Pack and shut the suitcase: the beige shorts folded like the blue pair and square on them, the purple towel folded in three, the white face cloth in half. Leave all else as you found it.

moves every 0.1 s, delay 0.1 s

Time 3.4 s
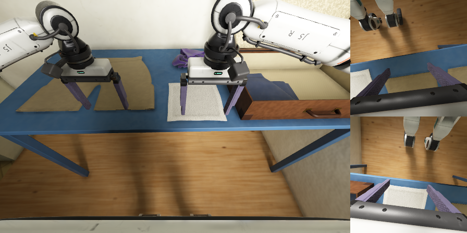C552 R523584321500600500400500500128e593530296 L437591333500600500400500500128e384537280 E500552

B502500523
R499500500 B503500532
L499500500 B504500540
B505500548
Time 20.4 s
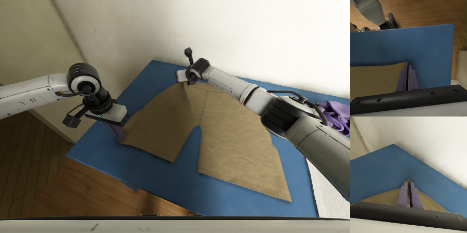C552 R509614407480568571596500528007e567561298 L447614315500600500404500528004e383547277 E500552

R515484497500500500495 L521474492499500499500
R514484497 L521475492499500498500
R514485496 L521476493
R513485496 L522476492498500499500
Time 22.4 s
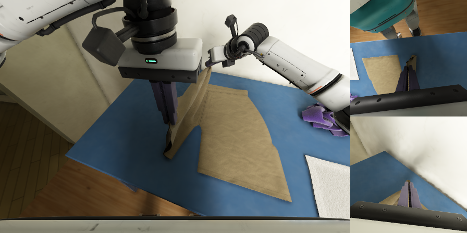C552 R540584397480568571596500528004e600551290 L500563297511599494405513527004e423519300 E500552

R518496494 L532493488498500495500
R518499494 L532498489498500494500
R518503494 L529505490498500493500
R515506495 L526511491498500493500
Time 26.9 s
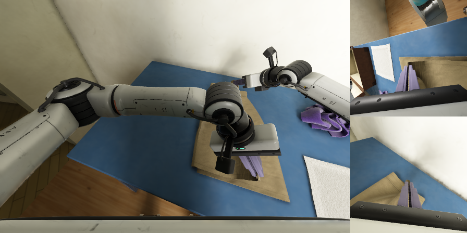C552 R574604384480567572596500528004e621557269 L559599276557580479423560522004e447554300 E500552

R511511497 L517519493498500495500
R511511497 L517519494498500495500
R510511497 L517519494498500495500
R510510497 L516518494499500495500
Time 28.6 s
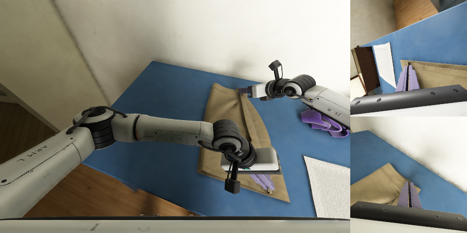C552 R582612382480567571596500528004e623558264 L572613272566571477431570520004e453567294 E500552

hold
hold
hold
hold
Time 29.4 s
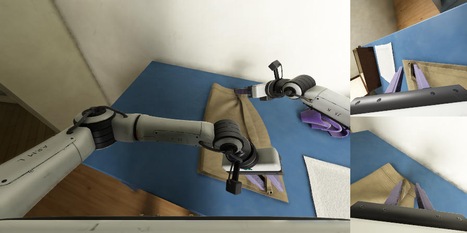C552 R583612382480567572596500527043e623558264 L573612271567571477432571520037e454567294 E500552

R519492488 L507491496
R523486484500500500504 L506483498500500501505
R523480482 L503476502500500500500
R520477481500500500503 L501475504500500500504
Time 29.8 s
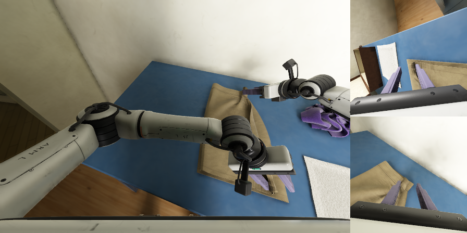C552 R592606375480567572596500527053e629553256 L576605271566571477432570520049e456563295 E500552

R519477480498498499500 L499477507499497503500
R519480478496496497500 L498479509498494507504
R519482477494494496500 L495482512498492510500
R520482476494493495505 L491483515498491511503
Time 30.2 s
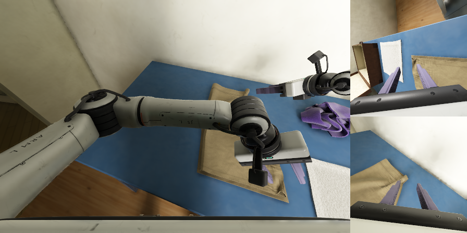C552 R601597365479571567595497532056e634545248 L574596274561577480424564513057e459555297 E500552

R520483475494493495500 L485485519498491511500
R519485473493493495500 L481486522498491511503
R517487474493493496500 L480489524498491511500
R516490475494494496503 L480491524498492510500
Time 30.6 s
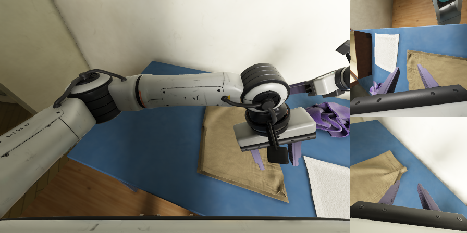C552 R609590354478579558590494543061e636540241 L567589284549586485413550499063e459545300 E500552

R513492480496496497500 L483494519498494507500
R507495487497497498500 L488496513499496505500
R504498493 L494499507
hold
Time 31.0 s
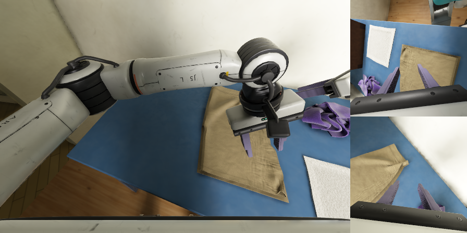C552 R613588347478582553588493547064e637537237 L561588290543589486410543493063e458542300 E500552

hold
L500500500
hold
R498502498499498499500 L498501504499497501500
R495504495498496498500 L495504508499493503503
R491506491497494497500 L492506514498490504500
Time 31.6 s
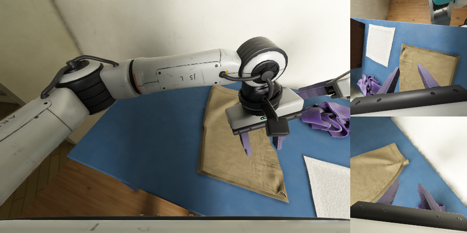C552 R613588346478583552587493549064e637537237 L560588291543589487410541489063e457541300 E500552

R488508487495491497503 L489507518497487505500
R486509486495490496500 L488508520497485505500
R486508487496490496500 L488509520497484505504
R487509486495491496500 L488509520497484505500
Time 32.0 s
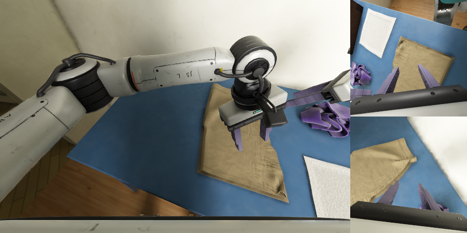C552 R607592341476587543579491561064e636538238 L556592299538592491411534469067e455541301 E500552

R486509486495491496500 L488509520497485505500
R486509487495490496500 L488508520497485506500
R487509487495490496500 L488508520497485506500
R487508486495490496500 L489508520497485505500
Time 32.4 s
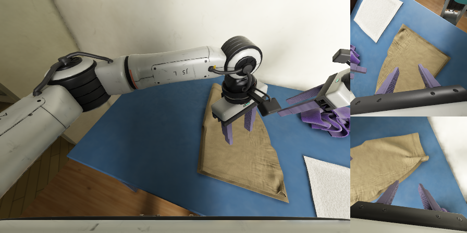C552 R601596335476591533568491572067e636539240 L550595308532595495419524447067e455540301 E500552

R487508486495490496500 L488509520497485505503
R487509487495491497503 L488509520498485505500
R487509487495491497500 L488508520498484505500
R486509486495490496500 L488508520497484506500
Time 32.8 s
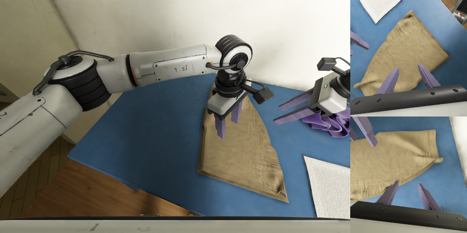C552 R596599329478595523557494582067e635541243 L545599317525597497432516428067e455540301 E500552

R486508486496490496504 L488508520497485506504
R487508486496491496500 L489508520497485505500
R487509486495491496500 L489508519497485505500
R487509487495491496500 L489508519497486505500
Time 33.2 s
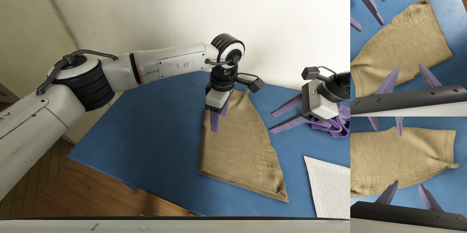C552 R590603323481597513543496590071e634543246 L539603326518598497451506413071e458540300 E500552

R488508488495491497500 L490508518498487505500
R491505491497493497500 L492506514499489504500
R493503494498495498500 L494504509499492502500
R497502496 L497502505500496501500
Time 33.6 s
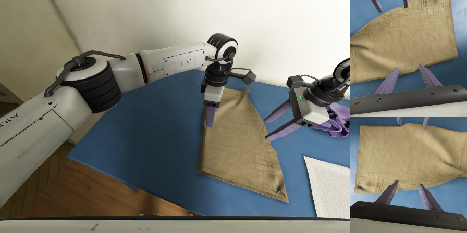C552 R585606318485599506532499595071e633545250 L535606332512599496467500406071e461540300 E500552

R499501499 L499501502
hold
hold
R499504500499500499500 L501503500
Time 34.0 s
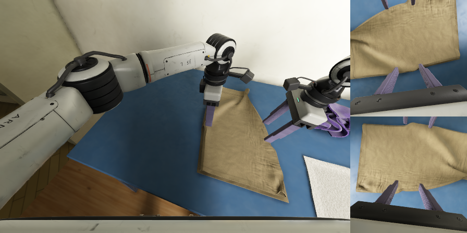C552 R584607317485599505531500595071e633545250 L535607333511599496469500405071e461540300 E500552

R499508500499500497500 L502507500499500499500
R500511500499500496500e497502507 L503511499499500498500
R500513500499500495500e497501508 L504513498500500498500
R499513501499500495500 L504513498500500498500
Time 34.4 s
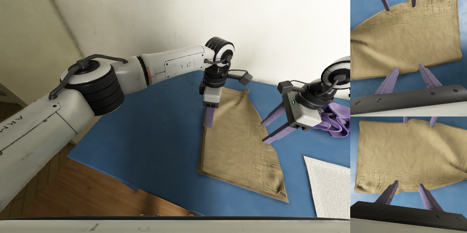C552 R584611317490599503531500595071e632546253 L536610333513599495469500405071e461542299 E500552

R499512500498500496500 L504512499499500498500
R500509500499500497500 L502509500
R499506500499500498500 L502505500500501499500
L501502500
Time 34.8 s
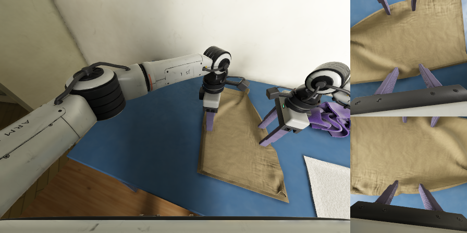C552 R584615317496600501531500595071e630548256 L537615333515599494469499405071e462545299 E500552

R500501500
hold
hold
R500501500 L500501500
R500502500 L500503500
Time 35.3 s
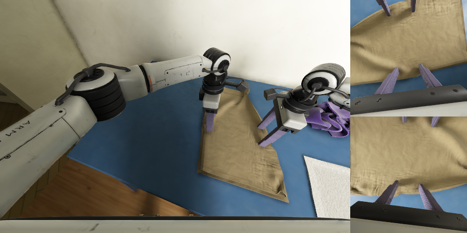C552 R584616317496600501531500595071e630548256 L537615333516599495469500405071e462545299 E500552

R500503500 L500504500
R500504500 L500504500
R500504500 L500505500
R500504500 L500505500
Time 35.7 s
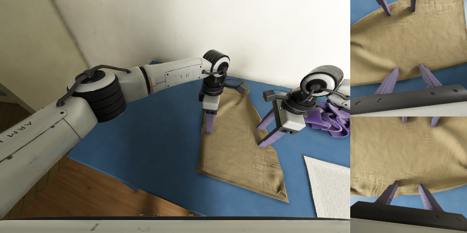C552 R584617317496600501531501595071e630548256 L537617333516599494468500405071e462546299 E500552

R500504500 L500504500
R500504500 L499505500
R500505500 L499506500
R500505500500500500500
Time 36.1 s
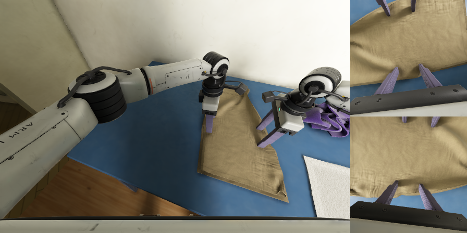C551 R584618318496600501531500595071e630549256 L538617333516599495468501405071e462546299 E500552

hold
hold
R500504500500500500493 L500505500499499500493
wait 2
L499505500499500500504
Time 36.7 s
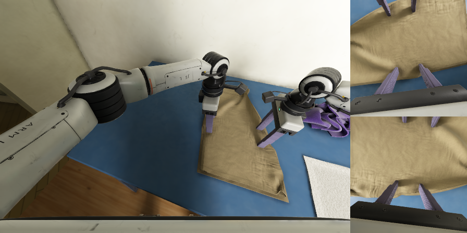C551 R584618318496600502531500595071e630548256 L538617333516599495469500405064e462546299 E500552

hold
hold
R500504500500500500492 L499505500500500501493
hold
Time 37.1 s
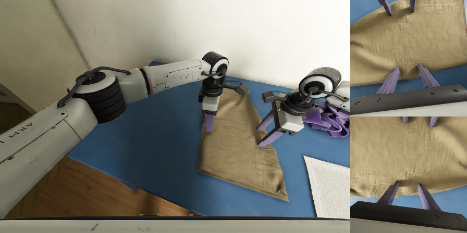C551 R584618318496600501531500595058e630548256 L538617333516598495469500405065e462546299 E500552

L499506500499500500492
L499505500499500500500
R500505500
hold
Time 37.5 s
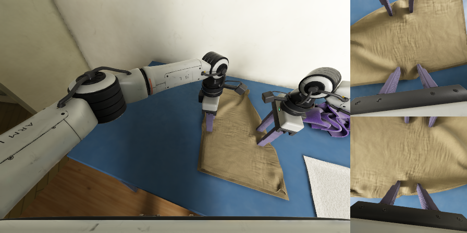C551 R584618318496600502531500595057e630548256 L538617333516598495469500405057e462546299 E500552

R500504500500500500492 L499506500500500501492
hold
hold
R500505500 L499505501
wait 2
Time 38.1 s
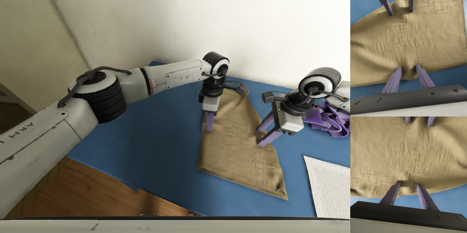C551 R584618318497600502531500595057e630548256 L538617333516599495468500405050e462546299 E500552

R500504500
R500504500499500500504
hold
hold
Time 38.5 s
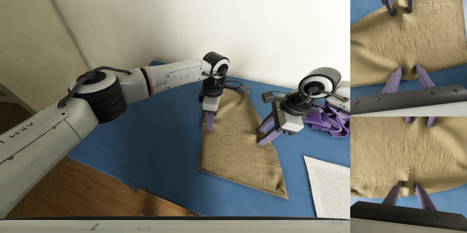C551 R584618318497600501531500595050e630549256 L538617333516599495468500405050e462546299 E500552

R501505500500500500490 L499506500500500500492
R501505500500500500490
R500504500500500500490
L500505501
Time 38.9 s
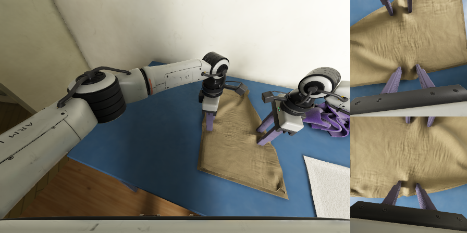C551 R584618318497600501531500595051e630549256 L538617333516599495468501405050e462546299 E500552

hold
R501505500
R501504500500500500494 L499505500499499500493
hold
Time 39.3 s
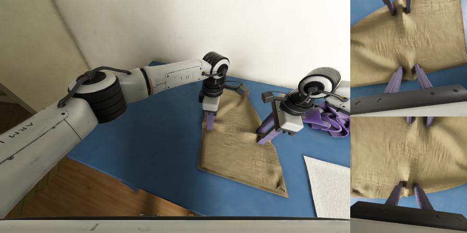C551 R584618318497600501531500595041e630548256 L538617333516599495468500405036e462546299 E500552

L499506500500500500500
hold
R501505500499500500491 L499505500499500501492
hold
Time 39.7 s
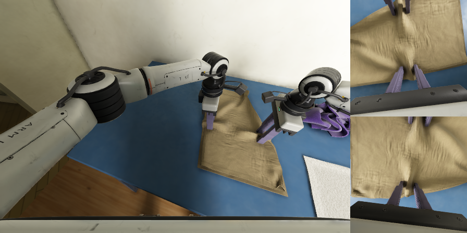C551 R584618318497600502531500595029e630549256 L538617333516599495469500405030e462546299 E500552

L500505501500500500500
R500504500
R500504500500500500492 L500505500500500500492
hold
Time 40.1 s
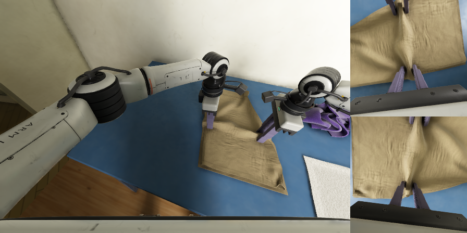C551 R584618318497600501532500595022e630549256 L538617333516599495469500405023e462546299 E500552

R501505500
hold
R501505500500499500492 L500505501499500500490
L500505501499500500490
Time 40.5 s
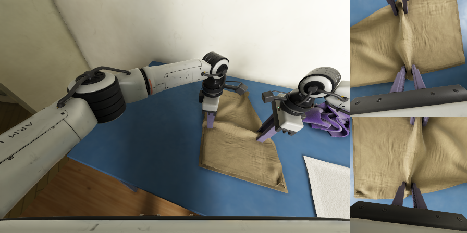C551 R584618318496600502531499595015e630549256 L538617333516598495469500405015e462546299 E500552

R501505499499500500500 L499505501
hold
R501505499499500500492 L499506501500500501492
L499505501
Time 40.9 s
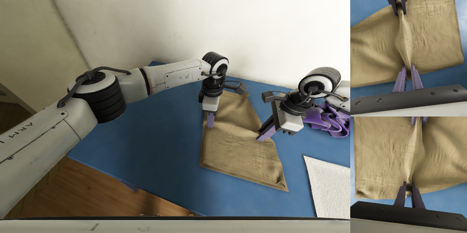C551 R584618318496600502531500595011e630549256 L538617333516598494468500405011e462546299 E500552

L499505502500500501497
hold
R502505499500500500494 L498505501500499500494
L498505501500499500494
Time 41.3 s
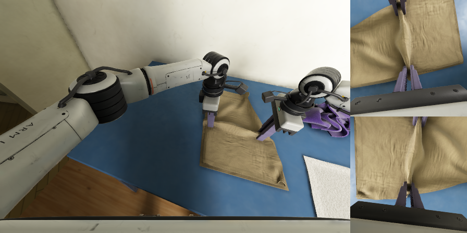C551 R584618318496600502531499595010e630548256 L538617333517598495469500405011e462546299 E500552

R501505499499500500495 L499505502500500501494
R502505499499500499495
R502505500499500499495
L498505501
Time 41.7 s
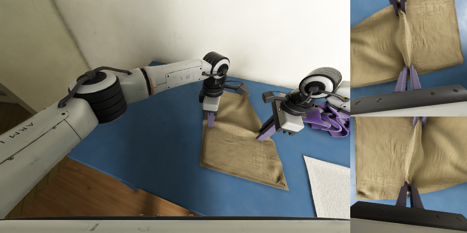C551 R584618318496600502531500595010e630548256 L538617333516599495469500405009e462546299 E500552

hold
hold
R502498499 L498498501
R502489499 L498489501
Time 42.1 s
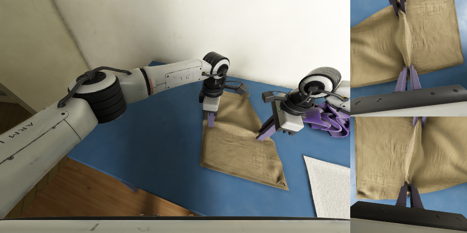C552 R584617318496600501531500595009e630548256 L538617332516599495469500405009e462546299 E500552

R501478500 L499478502
R500470500500501500500 L500470500
R500467500 L500467500500499500500
R500467500 L499468500
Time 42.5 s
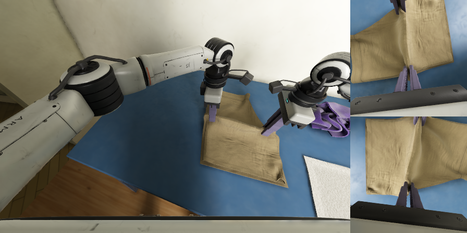C552 R584605317496600502531500595009e631545256 L537605333516599495469500405008e461540300 E500552

R499468500501499500500 L499469500501499499500
R498469501503498500500 L498469499503498499500
R496469502503498500500 L495468499503497499500
R495469503503498500500 L494468500503497499500
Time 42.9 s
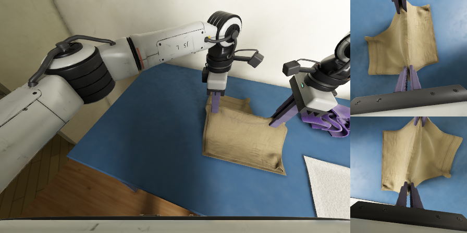C552 R583591318496600505529497596009e630542257 L536591333517599499472504404008e457532301 E500552

R493469504503498500500 L492469500503497499500
R492470505504498500500 L491470500503497499500
R491471505504498500500 L489470500503497499500
R489471505504498500500e495489511 L488471499503497500500
